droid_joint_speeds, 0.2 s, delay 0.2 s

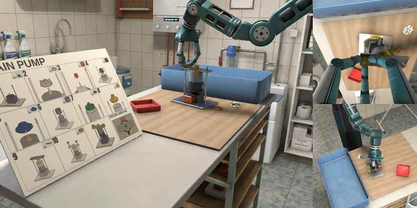R joints -23 42 77 -27 -88 -141, 605 168 175, 0 0 -100, -92 38 0, 22, tips 0 -19 152, 16 9 152, -18 10 152. Torso joints 812. Base. Camera -196 1160 371, 67 -68 -29, -71 -70 2

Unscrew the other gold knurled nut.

[0.04, 0.02, -0.04, 0.17, 0.01, -0.21, 0.86, 0.000, -0.055, 0.021, 0.060, 0.030, 0.025, -0.060, 0.030, 0.025, 0.000, 0.000, 0.000, 0.00]
